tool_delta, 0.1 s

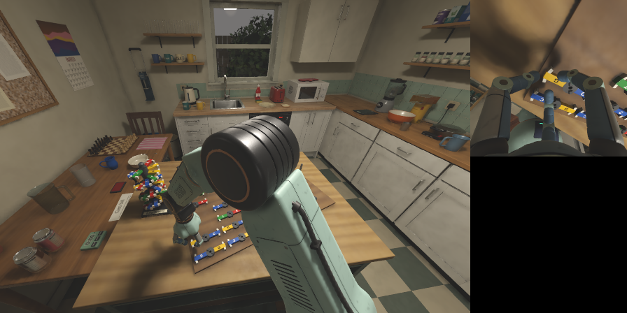R -171 622 324, 0 100 1, 90 0 43, 34, tips 0 -25 147, 22 12 146, -21 13 147. Base. Head -25 35. Camera 1573, 0 57 82, 100 0 0

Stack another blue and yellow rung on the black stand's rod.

R500501508500500500501t500500500i499500500m501499499 B500500500 E501500
